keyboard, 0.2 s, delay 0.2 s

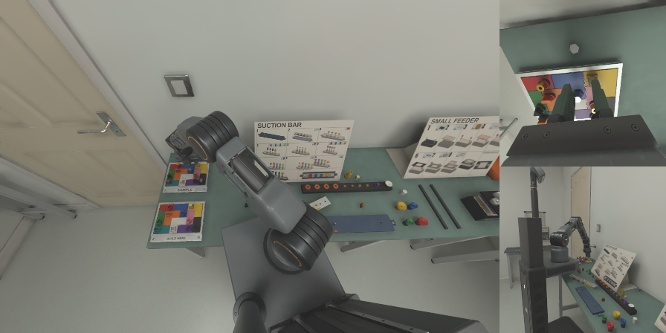R -284 717 497, -2 99 16, 99 0 11, 30. Base. Camera 785, 0 84 54, 100 0 0

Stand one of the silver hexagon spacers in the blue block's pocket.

> a3 f5 w16 e7
